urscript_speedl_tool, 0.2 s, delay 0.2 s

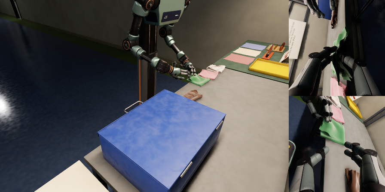R 314 565 1164, 83 49 27, 56 -64 -53, 38, tips 0 -29 146, 12 27 147, -12 27 147. L 404 606 1286, 14 22 -96, -20 96 19, 0, tips 0 8 147, 12 -6 148, -12 -6 147. Base. Camera 1458, 0 54 84, 100 0 0

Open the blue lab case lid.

speedl(in_tool([-0.029, -0.024, -0.072, -0.15, -0.30, -0.13]), a=5) # right
rq_move(174) # right
set_thumb([0.000, 0.000, 0.000]) # right
set_index([0.000, 0.000, 0.000]) # right
set_middle([0.000, 0.000, 0.000]) # right
speedl(in_tool([0.001, -0.106, -0.035, -0.24, 0.11, -0.21]), a=5) # left
rq_move(255) # left
set_thumb([0.000, 0.013, 0.010]) # left
set_index([0.000, -0.010, 0.008]) # left
set_middle([0.000, -0.010, 0.008]) # left
set_base([0.000, 0.000, 0.00])
